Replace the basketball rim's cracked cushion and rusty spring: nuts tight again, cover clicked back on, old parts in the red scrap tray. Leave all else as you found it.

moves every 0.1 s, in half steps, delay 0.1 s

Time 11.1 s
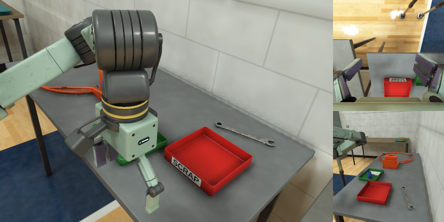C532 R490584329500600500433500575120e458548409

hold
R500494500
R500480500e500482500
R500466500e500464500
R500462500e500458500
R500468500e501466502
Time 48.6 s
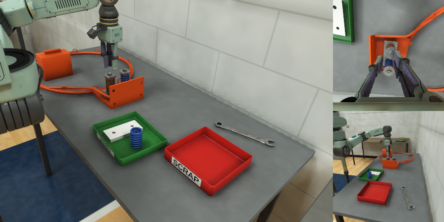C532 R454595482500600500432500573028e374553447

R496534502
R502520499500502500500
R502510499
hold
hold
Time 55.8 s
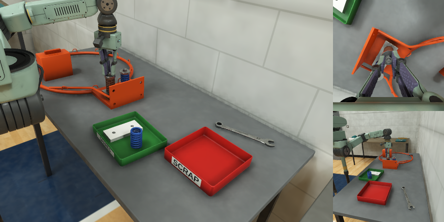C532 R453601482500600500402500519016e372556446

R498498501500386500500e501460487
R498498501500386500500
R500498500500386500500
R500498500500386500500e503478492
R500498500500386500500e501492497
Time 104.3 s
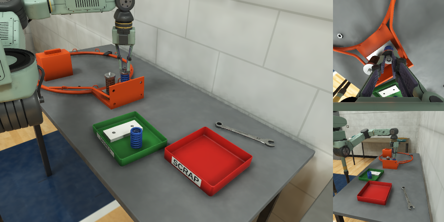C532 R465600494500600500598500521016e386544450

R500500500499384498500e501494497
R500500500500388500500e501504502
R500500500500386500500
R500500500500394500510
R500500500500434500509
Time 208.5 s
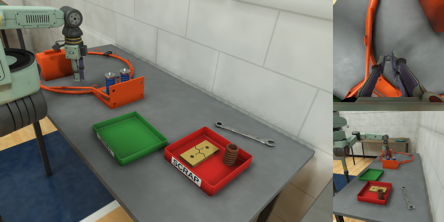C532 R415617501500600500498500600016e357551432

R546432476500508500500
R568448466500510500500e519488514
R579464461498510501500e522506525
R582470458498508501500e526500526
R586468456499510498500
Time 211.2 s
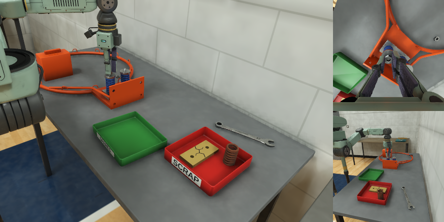C532 R453599482500600500517500599016e372543441

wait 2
R498500501500506500500
R498500501500544500500
R498500501500586500500
R498500501500604500500
R498500501502608499500
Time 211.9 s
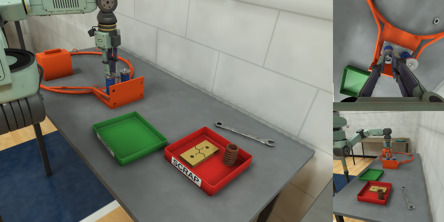C532 R453599482500600500557500582016e372546443

R498500501502608499500
R498500501500606500500
R498500501500608500500
R498500501500608500500e502508504
R498500501500608500500
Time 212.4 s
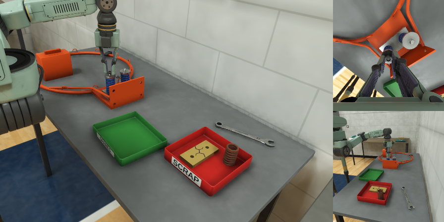C532 R453599482500600500600500494016e371554445

R498500501500606500500
R498500501500606500500e498492496
R498500501502608499500
R498500501502606499500e500502500
R498500501501608502500e501490497
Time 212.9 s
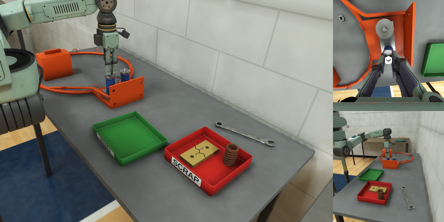C532 R453599482501600500547500412016e371555446

R498500501501608502500
R498500501500608500500e502508504
R498500501500606500500e499494498
R498500501500606500500
R498500501500608500500e499496498
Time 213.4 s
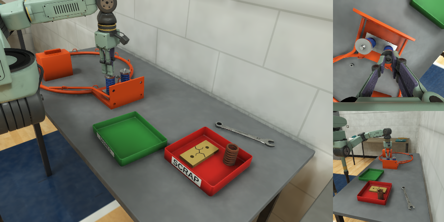C532 R453600482500600500449500414016e371555446

R498500501500608500500e500486496
R498500501501608502500
R498500501501608502500e501504502
R498500501500606500500e499496498
R498500501500608500500
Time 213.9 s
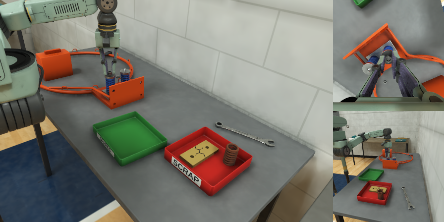C532 R453600482500600500400500499016e372555446

R498500501500606500500
R498500501500598500510
R498500501500562500508
R500500500500522500500
hold
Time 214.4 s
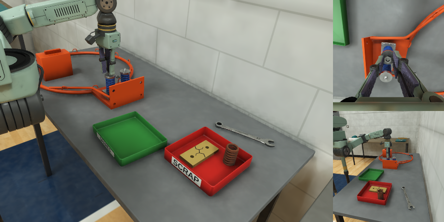C532 R452600483500600500428500570025e372559447

R502500499500492500500e497478493
R500500500500452500500e497444482
R500500500500408500500
R500500500500390500500
R500500500500386500500e499480492
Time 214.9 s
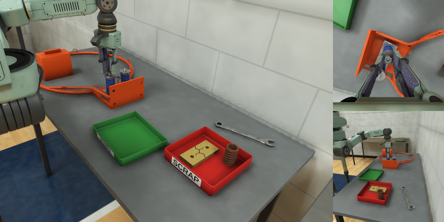C532 R452600482500600500405500530025e372551445

R500500500500384500500
R500500500500384500500
R500500500500384500500e502474490
R500498500500386500500e497498497
R500500500500386500500e496508502
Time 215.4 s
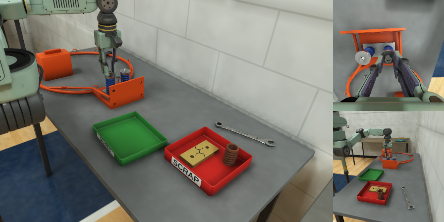C532 R453600482500600500429500429025e372544442

R500500500500386500500e500500500
R500500500500384500500e497502499
R500500500500384500500
R500500500500388500500e500502500
R500500500501384502500e498502501
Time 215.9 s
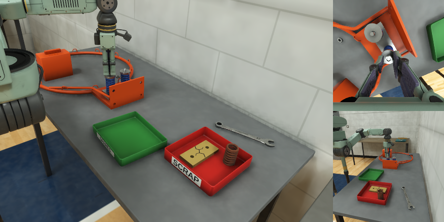C532 R453600483500600500530500404025e372544442

R500500500500384500500e499508503
R500500500500384500500e499498498
R500500500500386500500e498504501
R500498500500386500500e500498500
R500500500500384500500e498504501
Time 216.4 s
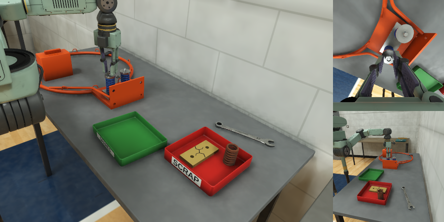C532 R453600482500600500598500482025e372545442

R500500500500384500500e500500500
R500502500500386500500e500500500
R500500500500386500500e500500500
R500500500500386500500e501492497
R500500500500394500487e501502502
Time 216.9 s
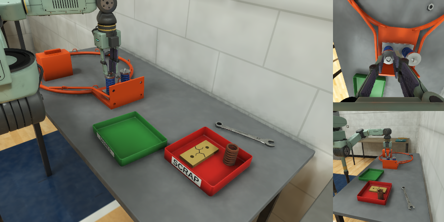C532 R453600482500600500561500579025e371545442

R500500500500434500500
R500500500500476500500
hold
hold
hold
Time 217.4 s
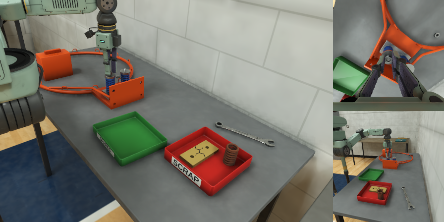C532 R452600482500600500524500597017e371545442

R500500500500508500493
R500500500500550500504e500522509
R500500500500592500500
R500500500500610500500
R500500500500612500500
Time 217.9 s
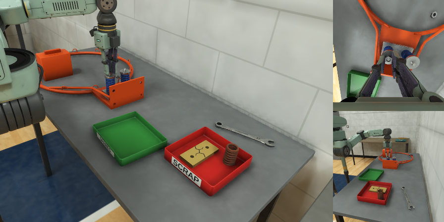C532 R452600482500600500566500575016e371549444

R500500500500614500500
R500500500500612500500e500516504
R499500498500616500500e500502500
R499500498500612500500
R497500499500614500500e499496498
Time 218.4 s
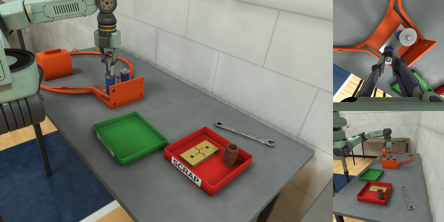C532 R453600483500600500597500476016e371554446

R497500499500616500500
R497500499501616502500e500498500
R497500499499612503500e501490497
R497500499500614500500
R497500499500614500500e499496498
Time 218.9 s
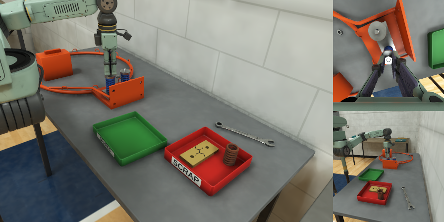C532 R453600482500600500524500403016e371554446

R497500499501614502500e502492499
R496500502501614502500
R496500502498614501500e502494499
R496500502500612500500
R496500502501614502500e500498500
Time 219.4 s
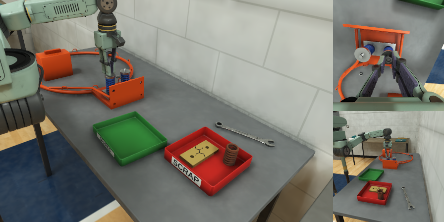C532 R453600482501600499425500434016e371555446

R498500501501616502500e501490497
R498500501500614500500
R498500501500614500500e500500500
R499500503502612499500e498490496
R499500503502606499500
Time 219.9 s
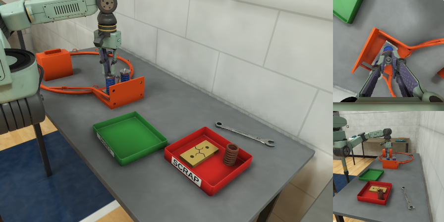C532 R453600482500600499407500536016e372555446

R499500503500566500500
hold
hold
R499500503502500499500
hold
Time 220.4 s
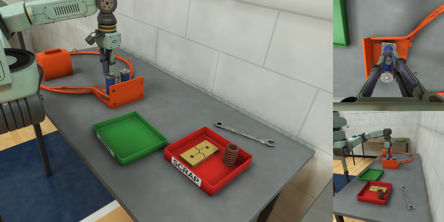C532 R452600482500600499429500570016e372556446

hold
R499500503501498502510
R499500503501498502509
hold
hold
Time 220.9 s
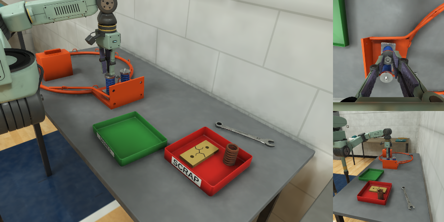C532 R452600483499600500429500570025e372556446

R501500497500492500500
R502500499500452500500
R500500500502408499500
R500500500502388499500
R500500500499386498500e498464486
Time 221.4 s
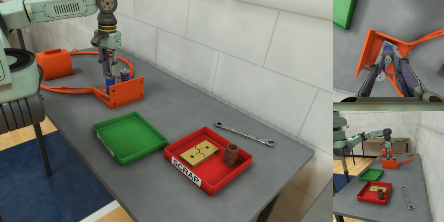C532 R452600482499600500404499530025e372553445

R500500500499388498500
R500498500500384500500
R500498500500386500500e502484495
R500500500500386500500e499496498
R500502500500384500500e500500500
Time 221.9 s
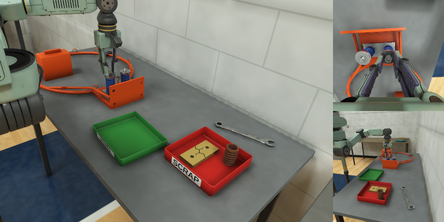C532 R452600482500600500429500430025e372545442

R500500500500384500500e498504501
R500500500500384500500
R500500500500386500500e500500500
R500500500500386500500e498504501
R500500500500386500500e499508503
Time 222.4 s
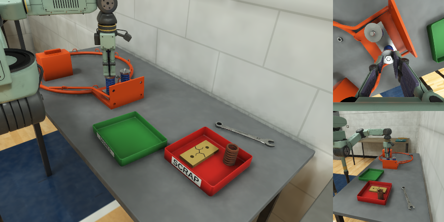C532 R452600482500600500530500405025e372545442

R498500501500386500500
R500500500500386500500e498504501
R500498500500388500500e500500500
R500500500500388500500e500500500
R500500500500384500500e500500500
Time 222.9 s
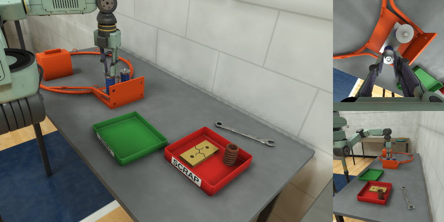C532 R452600483500600500598500482025e372545442

R500500500500386500500e499506503
R500500500500384500500e500502500
R500500500500386500500e501494497
R500500500500386500500e500500500
R500500500500392500487
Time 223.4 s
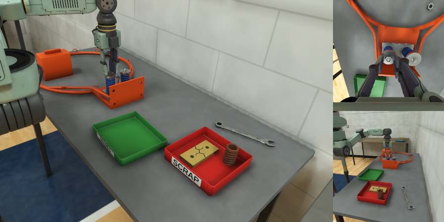C532 R452600483500600500561500579025e372545442

R500502500500434500500
hold
hold
hold
hold
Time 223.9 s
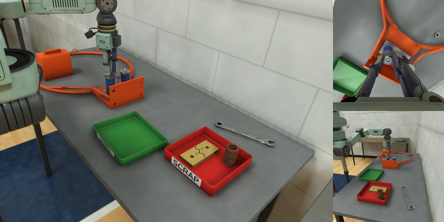C532 R452600483500600500525499597025e372543441

hold
hold
R500498500500500500493
hold
R500498500500508500500
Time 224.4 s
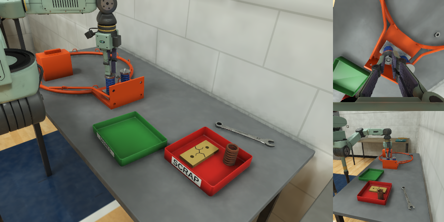C532 R452600482500600500525500597016e372543441

R500498500500548500500e500520509
R500500500500592500500
R500500500500608500500
R500500500500612500500
R500500500500614500500
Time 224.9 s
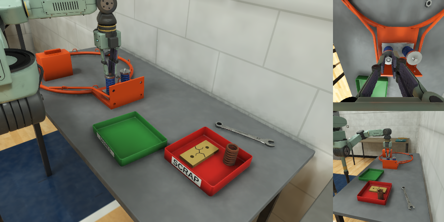C532 R452600483500600500580500560016e371549443

R499500498500616500500
R499500498500614500500
R499500498500614500500e501504502
R499500498500614500500
R497500499500614500500e498492496
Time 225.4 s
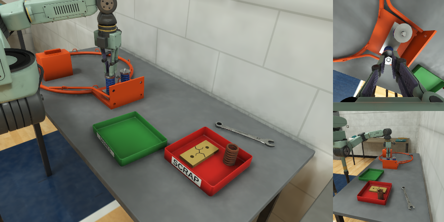C532 R453600483500600500589500455016e371555446

R497500499498612501500
R497500499501614502500e500500500
R497500499501614502500e501490497
R497500499500614500500
R496500500498614501500e500500500
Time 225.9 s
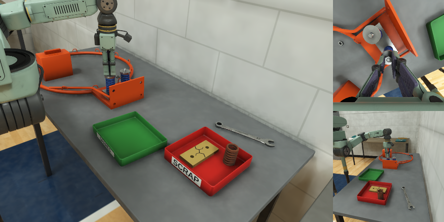C532 R453600482500600500503500400016e371554446

R496500502501616502500e501490497
R496500502501614502500
R496500502501614502500e502494499
R496500502500616500500e498490496
R496500502500616500500
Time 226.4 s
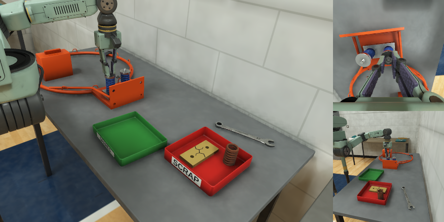C532 R453600482500600500412500452016e371555446

R496500502501614502500e500498500
R499500503501612502500e499494498
R499500503500612500500
R499500503500608500510
R499500503502564499509
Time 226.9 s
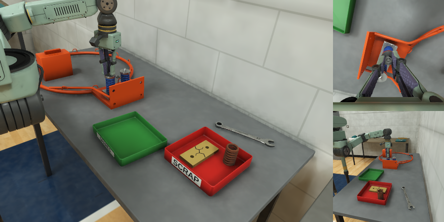C532 R453600482500600499416500555016e372557446

R499500503502524499500
hold
hold
hold
R500500500
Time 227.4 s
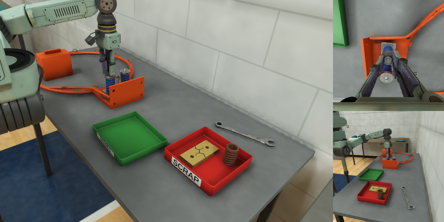C532 R452600483500600500429500570024e372559447

hold
R500500500500492500500
R500500500500450500500
R500500500500408500500
R500500500500390500500
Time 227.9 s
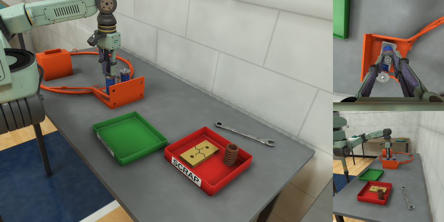C532 R452600483500600500413500549025e371558447

R500498500500388500500e500464489
R500500500500388500500
R500500500500384500500
R500500500500386500500
R500498500499386498500
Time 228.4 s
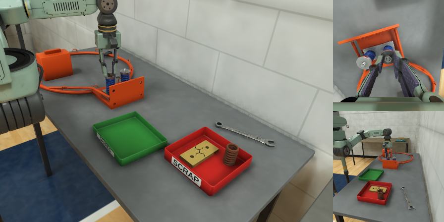C532 R452600483499600500416499446025e372549444

R500500500500384500500e499488494
R500500500500384500500
R500500500500384500500e498506501
R500498500500388500500
R500500500500386500500e498504501
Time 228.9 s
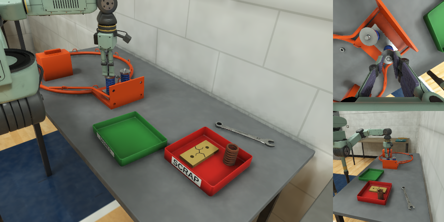C532 R452600482500600499509499400025e372545442

R500500500500386500500e498504501
R500502500500384500500e497510503
R500500500501386502500e498502501
R500500500500386500500e499498498
R500500500500384500500e499500498
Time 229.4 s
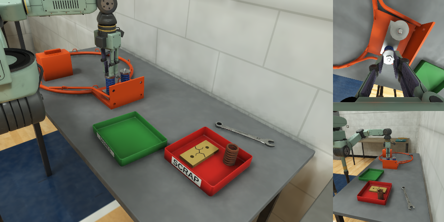C532 R452600483500600500592500461025e372545442

R500500500500384500500e501494497
R500500500500388500500e501502502
R499500498500386500500
R500500500500386500500e500500500
R500500500500384500500e500500500
